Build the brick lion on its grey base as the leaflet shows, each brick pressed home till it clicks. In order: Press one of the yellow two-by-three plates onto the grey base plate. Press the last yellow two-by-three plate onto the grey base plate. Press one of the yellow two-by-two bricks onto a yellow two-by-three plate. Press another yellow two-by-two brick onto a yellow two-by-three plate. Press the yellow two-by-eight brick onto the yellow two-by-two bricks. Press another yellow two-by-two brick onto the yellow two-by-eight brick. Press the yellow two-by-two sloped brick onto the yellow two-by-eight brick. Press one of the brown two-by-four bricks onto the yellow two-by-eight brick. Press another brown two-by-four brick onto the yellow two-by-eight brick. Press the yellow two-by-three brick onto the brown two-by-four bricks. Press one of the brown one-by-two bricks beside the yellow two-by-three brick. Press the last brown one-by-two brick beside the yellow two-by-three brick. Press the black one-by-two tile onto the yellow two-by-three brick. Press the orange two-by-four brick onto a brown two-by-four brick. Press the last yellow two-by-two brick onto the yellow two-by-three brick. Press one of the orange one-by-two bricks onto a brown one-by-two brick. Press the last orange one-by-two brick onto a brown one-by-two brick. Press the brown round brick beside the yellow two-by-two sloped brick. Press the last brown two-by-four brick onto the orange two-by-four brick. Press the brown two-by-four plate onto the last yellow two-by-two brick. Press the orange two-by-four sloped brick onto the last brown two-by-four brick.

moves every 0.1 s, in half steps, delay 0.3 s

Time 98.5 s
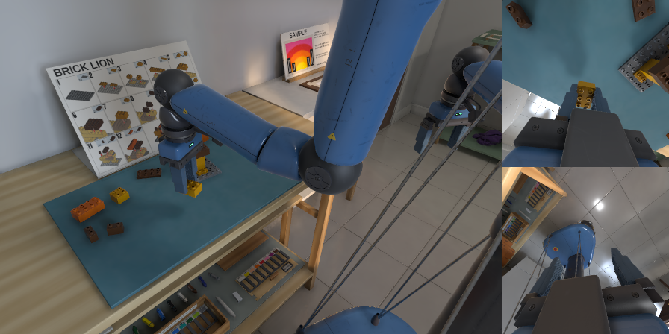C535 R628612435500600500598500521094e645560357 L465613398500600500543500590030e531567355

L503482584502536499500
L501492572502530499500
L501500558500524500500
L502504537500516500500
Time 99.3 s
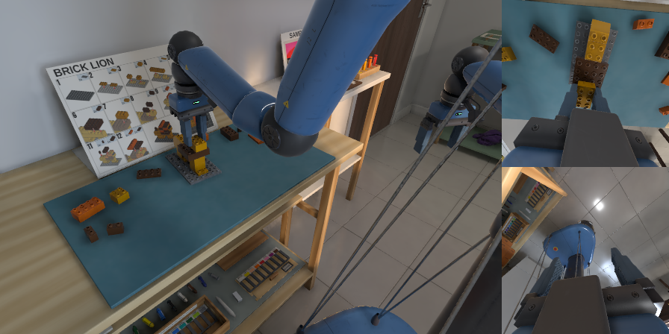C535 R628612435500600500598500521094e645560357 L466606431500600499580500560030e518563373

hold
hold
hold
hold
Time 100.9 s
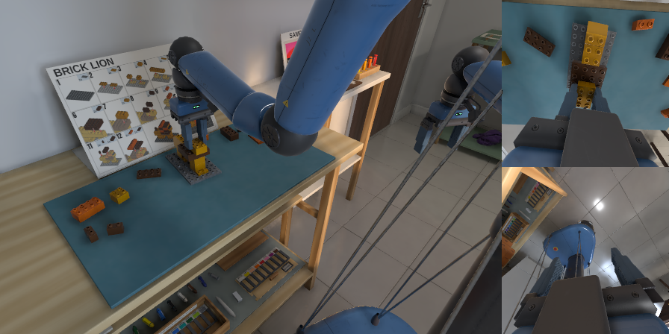C535 R628612435500600500598500521094e645560357 L466609432500600500581500559030e518563373

L503528495
hold
hold
L501514498498500499500
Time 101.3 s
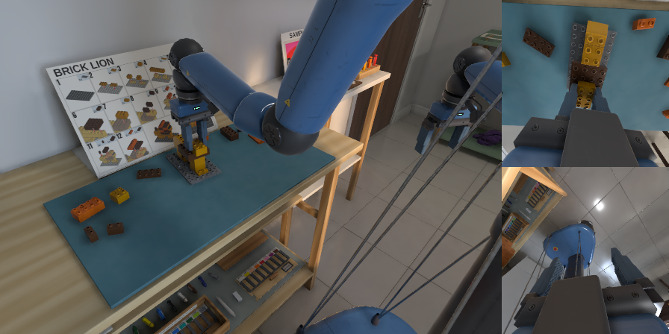C535 R629612435500600500598500521094e645560357 L466609432500600500581500558030e518562373

L500502500499500498510
L500500500
L500500500500500500500
hold
hold
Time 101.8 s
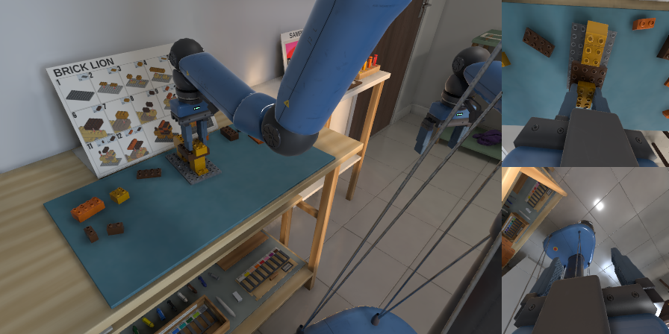C535 R628612435500600500598500521094e645560357 L466609432500600500581500558030e518563373

hold
L500496500
L500486500
L499476498
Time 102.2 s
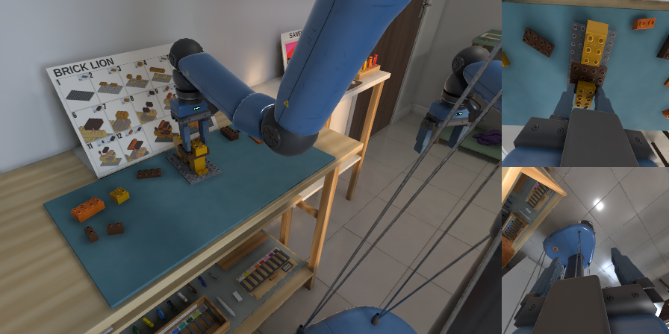C535 R628612435500600500598500521094e645560357 L466609432500600500581500559040e518563373

L496470495
L492470488500502500500
L479478470500506500500
L466492451500510500505
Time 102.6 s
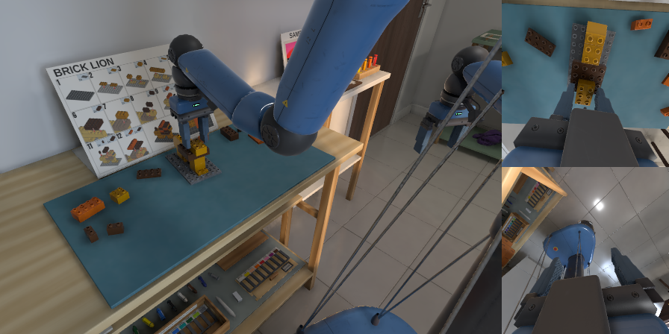C535 R628612435500600500598500521094e645560357 L466607432500600500581500558040e518563373

L454504432500514500500
L447510419500516500500
L443518414500518500500
L441526413498518501500
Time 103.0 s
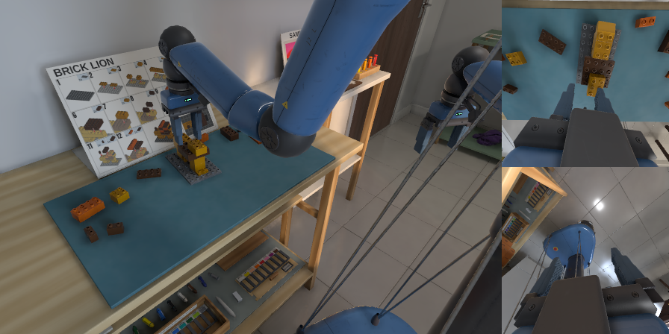C535 R628612435500600500598500521094e645560357 L463602427500600500583500556040e517563371

L441530415498518501500
L441532415500518500500
L441534415501518502500
L442534417499516502500
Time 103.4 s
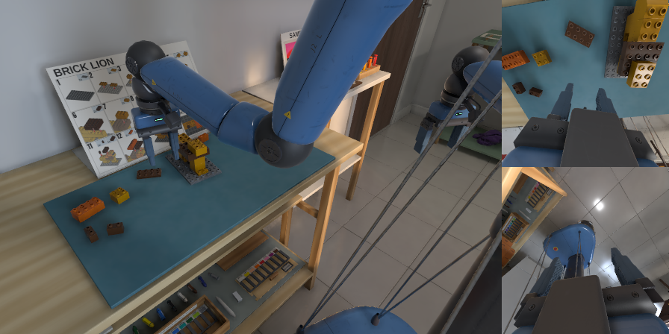C535 R628612435500600500598500521094e645560357 L449606407500600500590499543045e515564365

L448534423498514501500
L455532436498514501500
L469526455499510502500
L482520472501506502500
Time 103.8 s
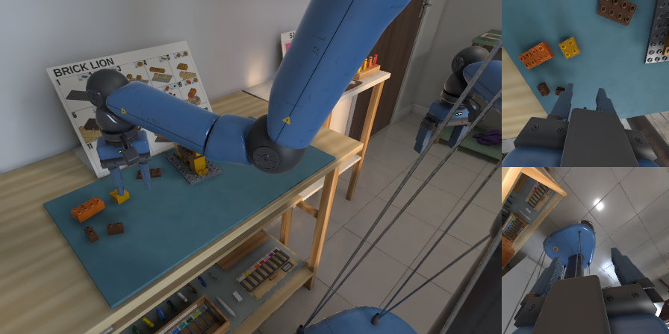C535 R628612435500600500598500521094e645560357 L436614388500600500595499531045e511563360

L490514488
L497508497
hold
hold
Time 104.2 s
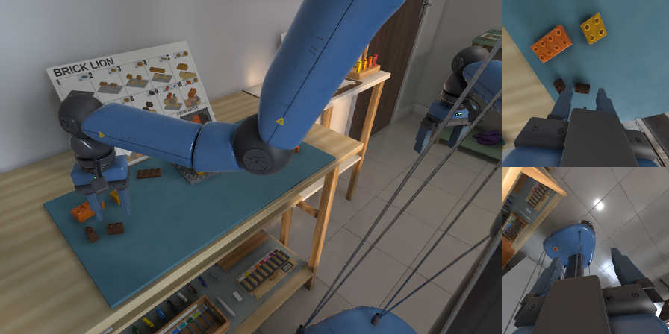C535 R628612435500600500598500521094e645560357 L429620377500600500597500523045e507562358

hold
L500506500
L500514500
L500522500
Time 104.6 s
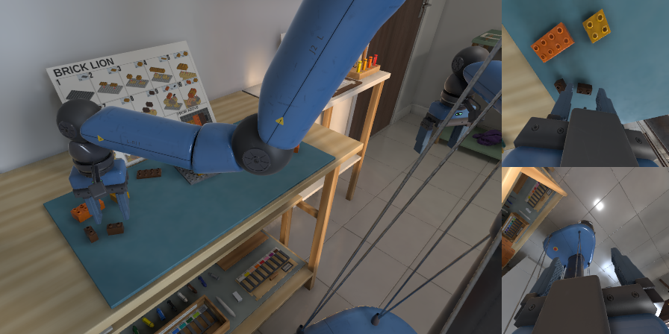C535 R628612435500600500598500521094e645560357 L428621377500600500597500523045e506562358

L500526500
L502522499
L499512498
hold
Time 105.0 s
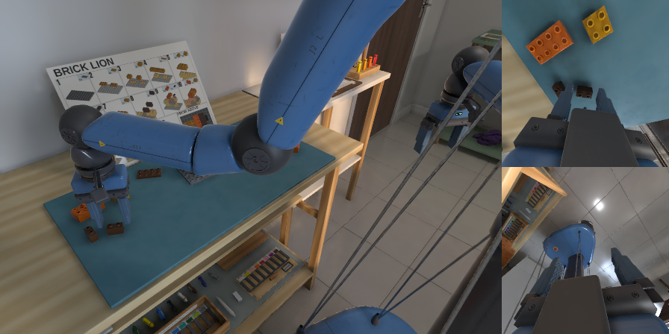C535 R628612435500600500598500521094e645560357 L429625377500600500597500523045e506562358

L500500500
L501500502500500500460
L500500500500500500460
L500498500500500500460
hold
L500500500500500500460
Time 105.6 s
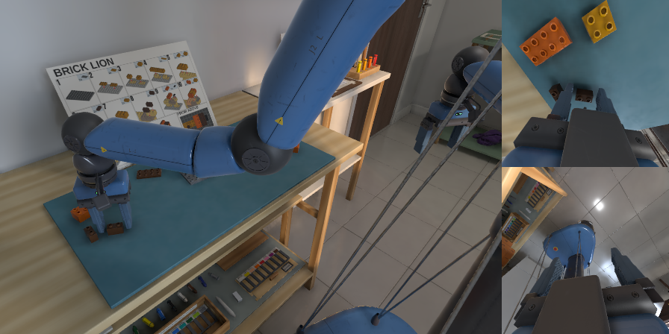C535 R628612435500600500598500521094e645560357 L429627376500600500597500523045e506562358

hold
L500498500
L501492502
L504486505500496500500
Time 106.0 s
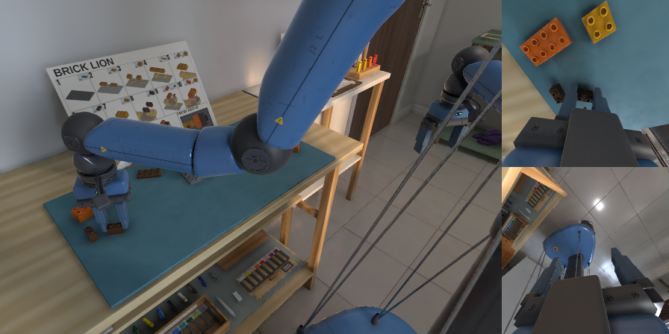C535 R628612435500600500598500521094e645560357 L429627376500600500597500523030e506562358

L508478512500486500500
L514474519500478500500
L517470524500470500500
L521468530499466498500
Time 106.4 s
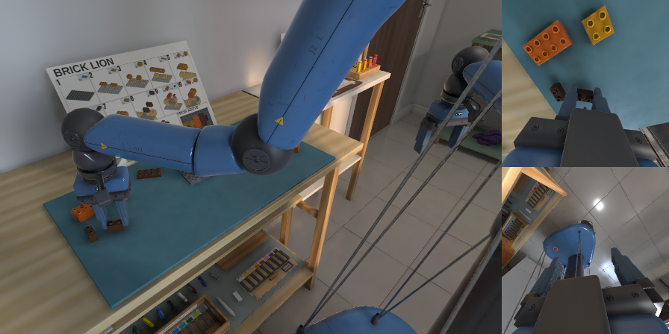C535 R628612435500600500598500521094e645560357 L429625377500600500597500526030e506562358

L522466533499464498500
L520464534500462500500
L520464534500462500500
L520466534500464500500
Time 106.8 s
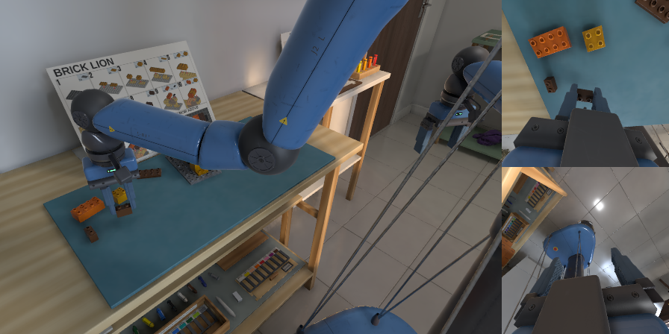C535 R628612435500600500598500521094e645560357 L433618383500600500588500548030e509562359

L520466534500462500500
L522466533502462499500
L522470533501464498500
L519472532499462498500
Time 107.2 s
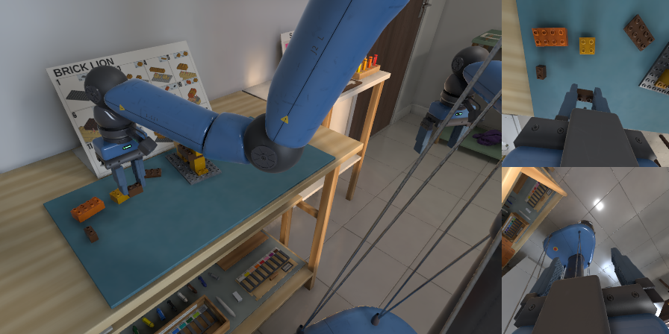C535 R628612435500600500598500521094e645560357 L437610391499600500571501571030e511563361

L519474532500462500500
L522478533500462500500
L520482534500462500500
L520484534500464500500
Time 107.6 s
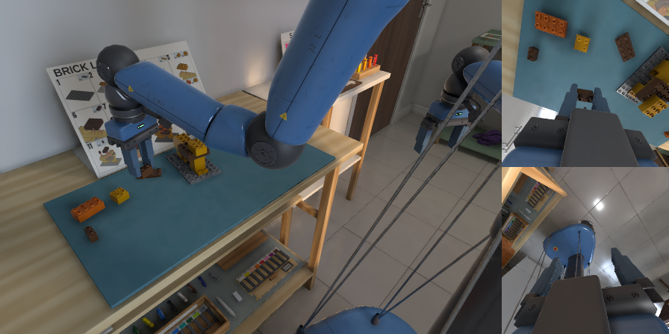C535 R628612435500600500598500521094e645560357 L442604398500600500547500588030e511563363

L520488534500464500500
L520492534500462500500
L522494533502462499500
L522498533502462499500
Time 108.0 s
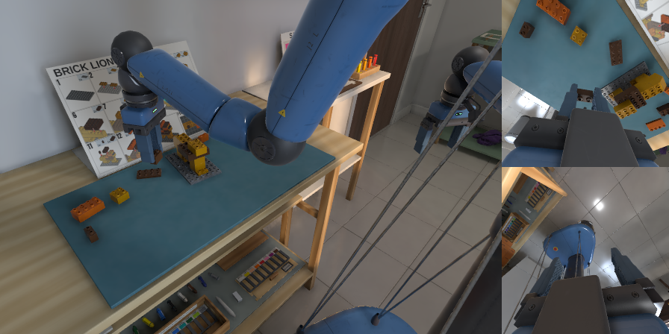C535 R628612435500600500598500521094e645560357 L447600406500600500520500598030e512563366

L521502532500462500500
L519504532500464500500
L520508534500464500500
L522510533500462500500
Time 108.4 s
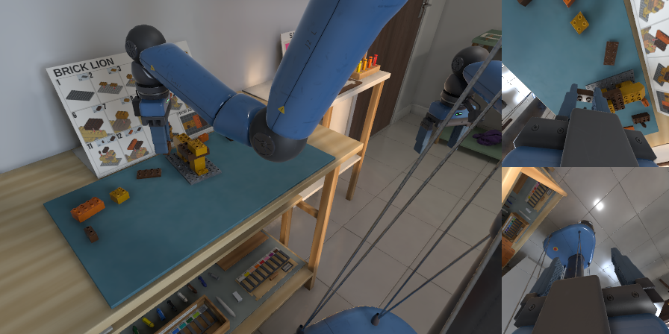C535 R628612435500600500598500521094e645560357 L451599414500600500490500600030e513562368

L522510533502462499500
L519510532502464499500
L516510527500470500500
L514508521500476500500
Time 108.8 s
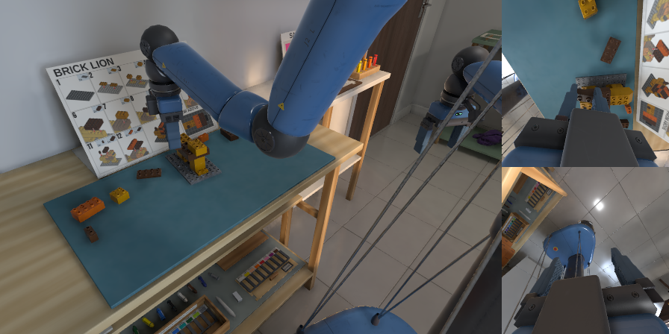C535 R628612435500600500598500521094e645560357 L456601421500600500462500593030e514562370

L510506514500484500500
L504504507500492500500
L501502504500496500500
L500502500
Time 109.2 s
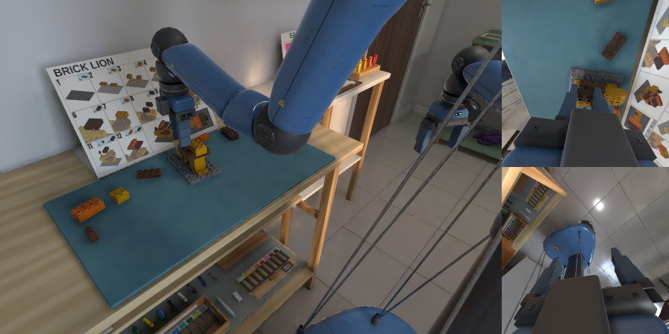C535 R628612435500600500598500521094e645560357 L459603427500600500443500582030e515562372

hold
hold
hold
hold
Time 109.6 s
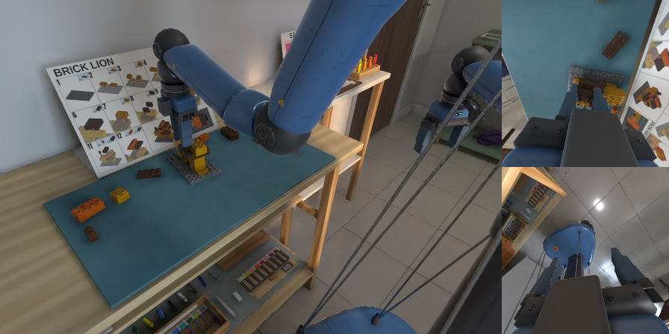C535 R628612435500600500598500521094e645560357 L459604427500600500441500581030e515562373

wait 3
L500502500
L498508501
L498514501
L500516500
L502514501
L503510503
L502508501
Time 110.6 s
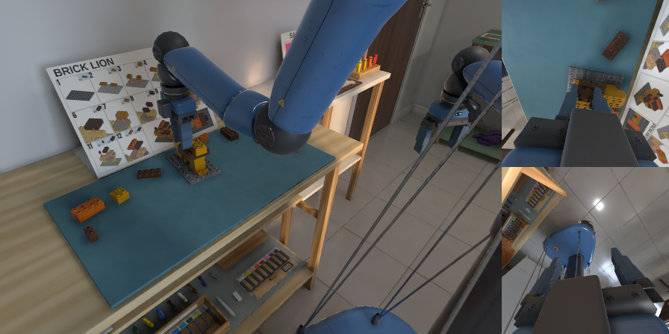C535 R628612435500600500598500521094e645560357 L459605427500600500441500581030e515562373

L502506499
L500504500
L500506500
L501510498
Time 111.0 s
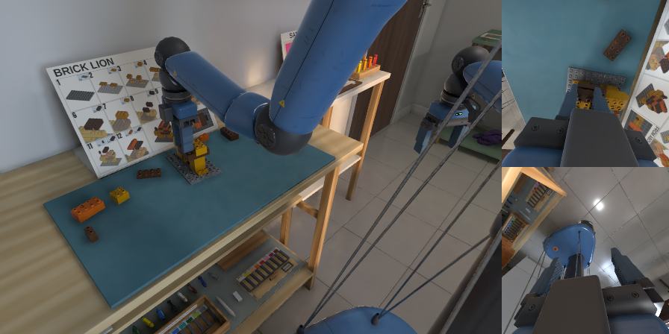C535 R628612435500600500598500521094e645560357 L460608428500600500441500581030e516562372

L501514498
L501512498499500498500
L501510498
hold
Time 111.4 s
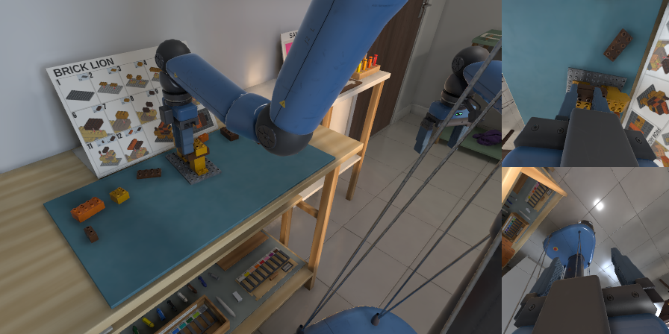C535 R628612435500600500598500521094e645560357 L460609428500600500441500581030e516562372

hold
L502504499
L500500500498500501510
hold
L500500500500500500500
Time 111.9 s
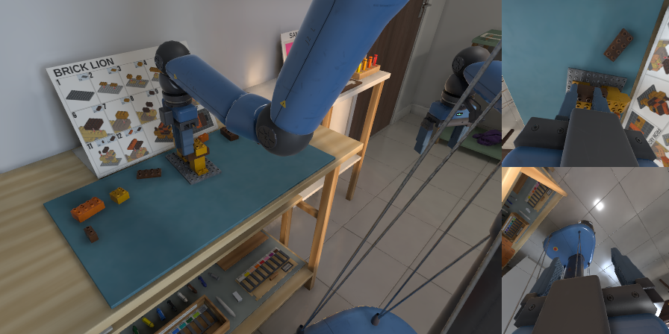C535 R628612435500600500598500521094e645560357 L460610428500600500441500581030e516562372

hold
L500496500
L500488500
L500480500
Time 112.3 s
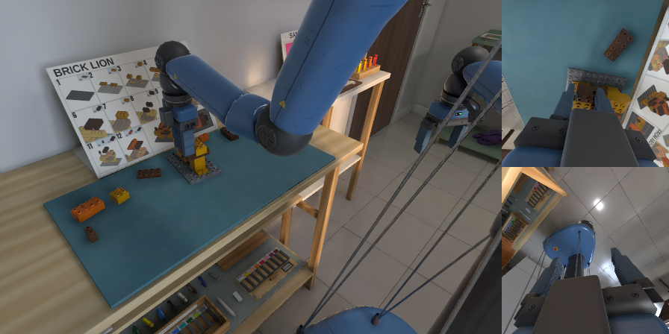C535 R628612435500600500598500521094e645560357 L460610428500600500441500581040e516562372

L499474498
L499472496
L490476488
L480484474500498500505
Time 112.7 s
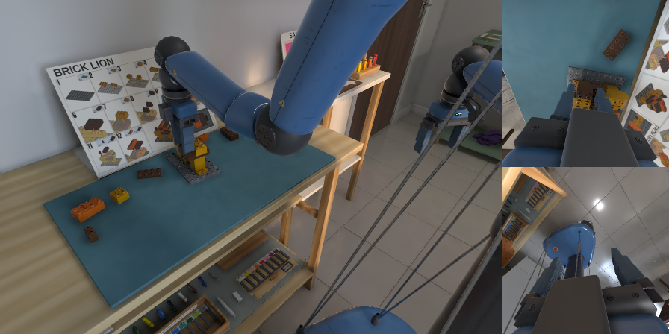C535 R628612435500600500598500521094e645560357 L460607428500600500441500581040e516562372

L466494453500496500500
L453504436500496500500
L446510426500496500500
L443516420500494500500
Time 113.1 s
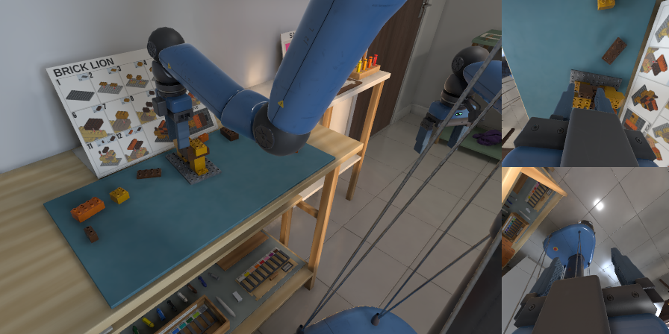C535 R628612435500600500598500521094e645560357 L456602424500600500440500580040e515562372

L443524420500494500500
L441526421498494501500
L441528421498494501500
L441530421500496500500
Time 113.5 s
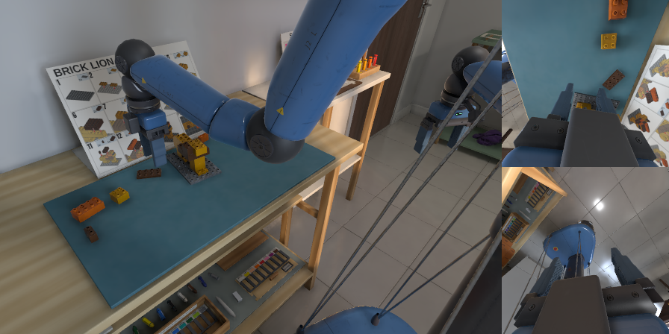C535 R628612435500600500598500521094e645560357 L446604409500600501438500578045e512562367

L441532421501496502500
L443532422499494502500
L449528429498494501500
L457526441500496500500
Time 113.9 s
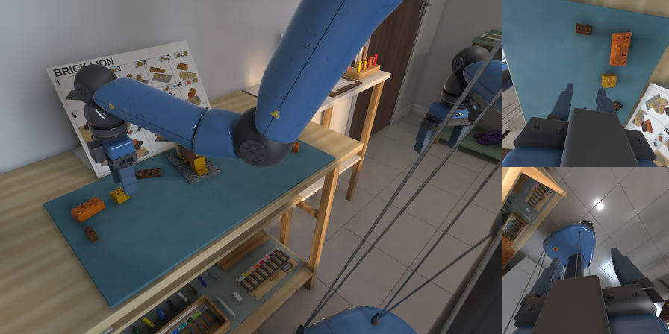C535 R628612435500600500598500521094e645560357 L431612389501600501434500575045e506561362

L470522459
L480518474499498502500
L490512488
L499506496
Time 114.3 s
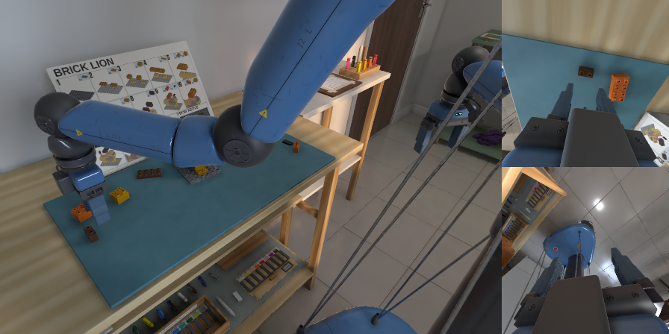C535 R628612435500600500598500521094e645560357 L421618376501600501432500573045e499559358

L500502500500500500500
hold
hold
hold
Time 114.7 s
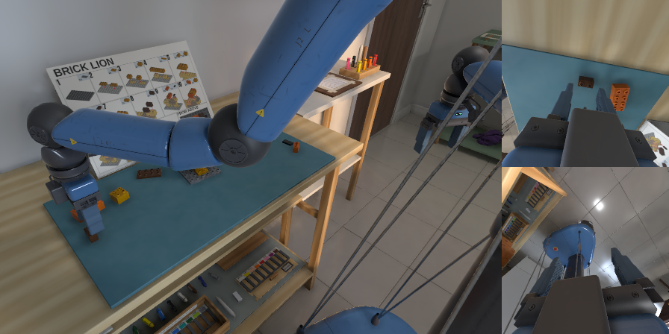C535 R628612435500600500598500521094e645560357 L419621372500600500431500572045e498558357

L500506500
L500514500
L500522500
L500526500
L502520499
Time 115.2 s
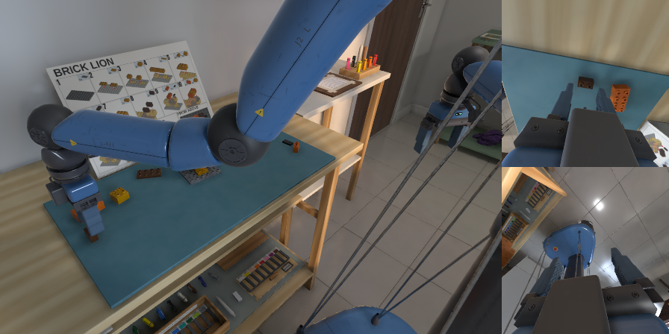C535 R628612435500600500598500521094e645560357 L419622372500600500431500572045e497558358

L500512500
hold
hold
L500498500500500500460
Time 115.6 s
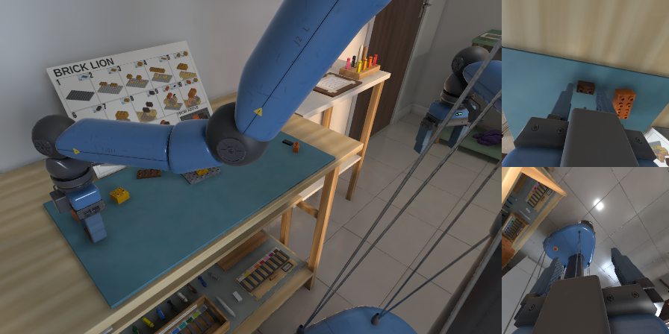C535 R628612435500600500598500521094e645560357 L419627372500600500431500572045e497557358

L502500499500500500460
L500500500500500500460
L500500500500500500460
L500498500500500500469
hold
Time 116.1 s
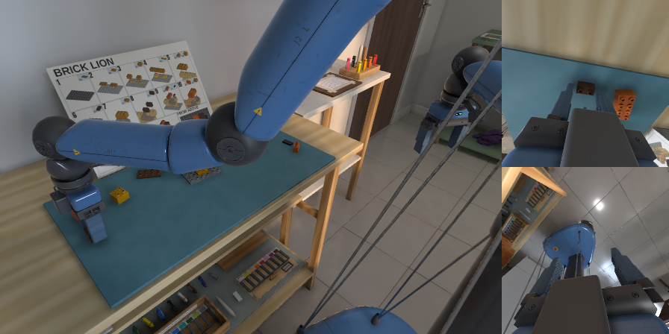C535 R628612435500600500598500521094e645560357 L419627372500600500431500572043e497557358

hold
L504488505
L510476512
L524470527500502500500
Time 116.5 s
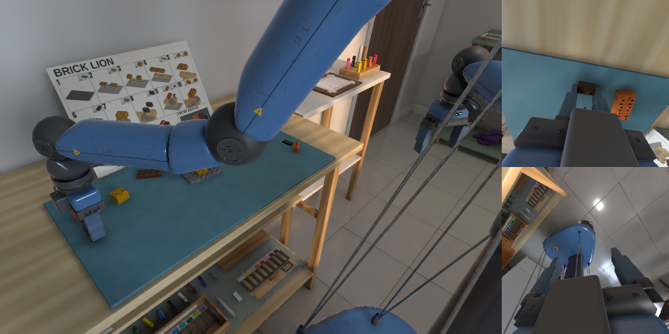C535 R628612435500600500598500521094e645560357 L419627372500600500431500572030e497557358

L539464543
L552460560500504500500
L560460573
L565460577499504498500
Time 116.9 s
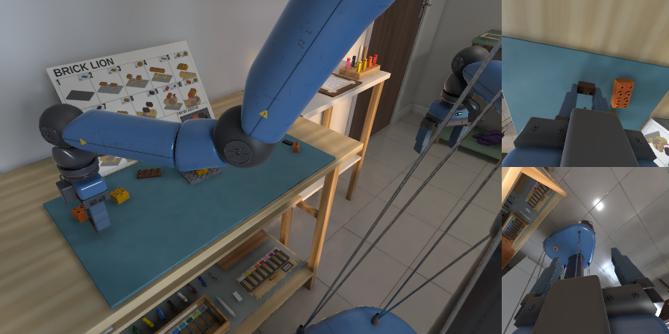C535 R628612435501600500598499521094e645560357 L422622376500600500432500573030e500559358

L566458579499506498500
L564458580
L565462577502504499500
L565466577502506499500
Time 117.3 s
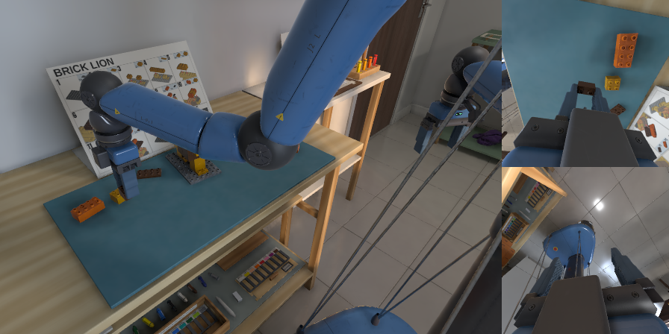C535 R628612435500600500598500521094e645560357 L436613392500600499434500575030e509562362

L565468577
L566474579499504498500
L566480579499506498500
L563488576
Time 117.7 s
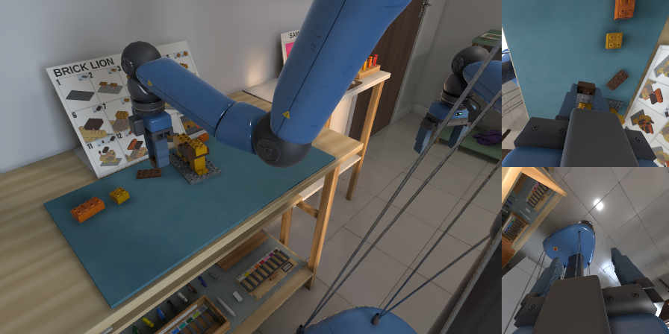C535 R628612435500600500598499521094e645560357 L450604410499600500437500577030e515563365

L560496573502504499500
L553502564502504499500
L541508551502504499500
L526510532
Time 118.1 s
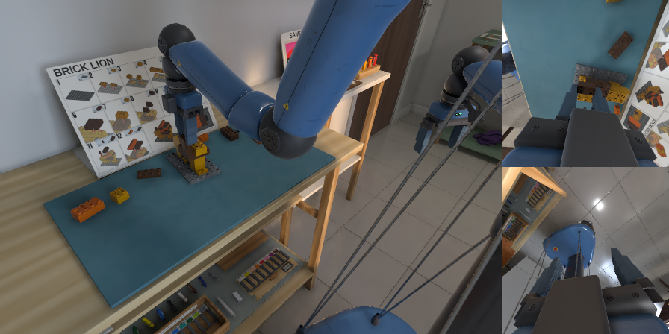C535 R628612435500600500598500521094e645560357 L465601427500600499439500579030e518563371

L515510517
L506508507
L502506501
hold
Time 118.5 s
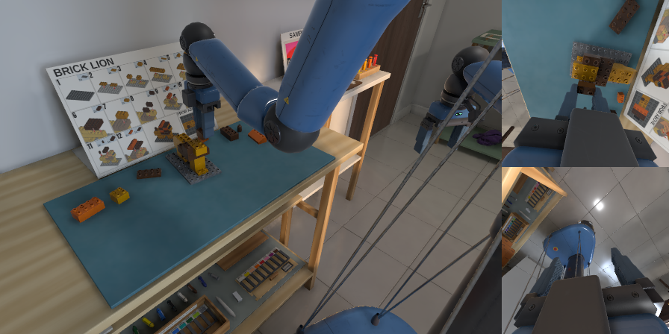C535 R628612435500600500598500521094e645560357 L472602437500600500441500581030e519562375

hold
L500500500
hold
hold
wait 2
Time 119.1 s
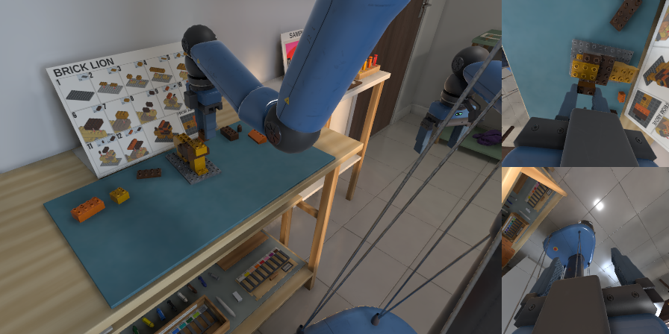C535 R628612435500600500598500521094e645560357 L473604438500600500441500581030e520562375

L500504500
L501508502
L501512502
L500514500
L498514499
L497512497
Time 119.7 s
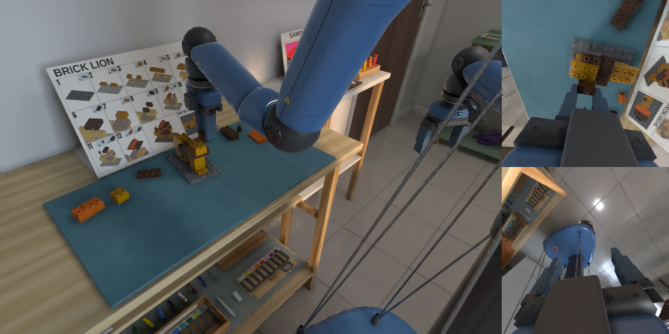C535 R628612435500600500598500521094e645560357 L473605438500600500441500581030e520562375

L499508498
L500504500
L500504500
L500506500
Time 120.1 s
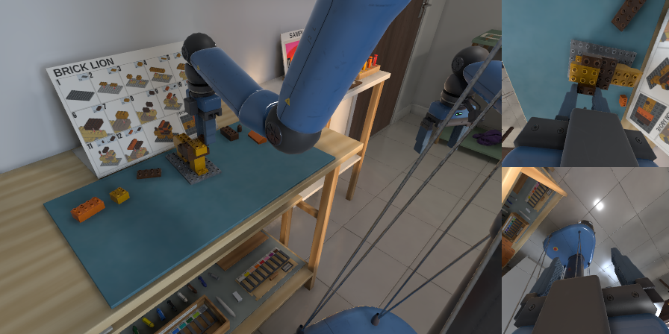C535 R628612435500600500598500521094e645560357 L473608437500600500441500581030e520563374

L500510500
L499514498498500499500
L499512498
hold
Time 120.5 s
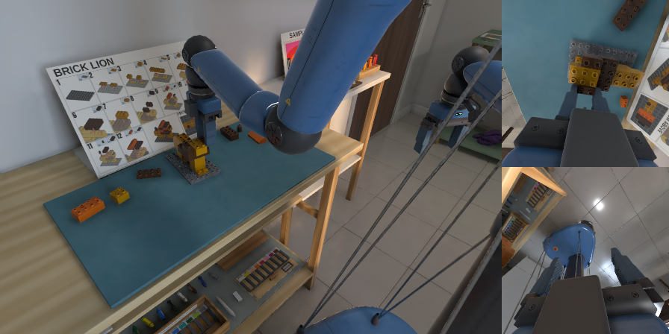C535 R628612435500600500598500521094e645560357 L473609438500600500441500581030e520563374

hold
L500504500500500500500
L500500500500500500510
hold
hold
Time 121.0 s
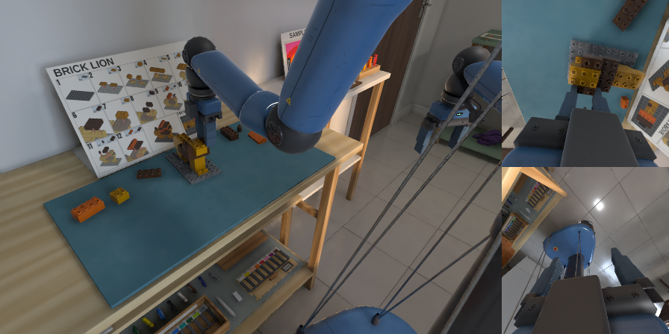C535 R629612435500600500598500521094e645560357 L473610438500600500441500581030e520563374

hold
hold
hold
L500496500
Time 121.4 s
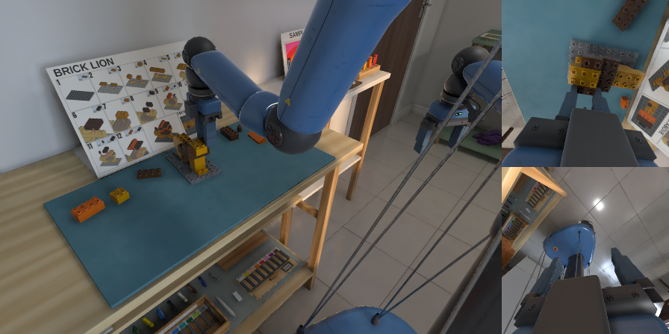C535 R628612435500600500598500521094e645560357 L473610438500600500441500581030e520563374

L500488500
L500480500
L502474499
L504472501
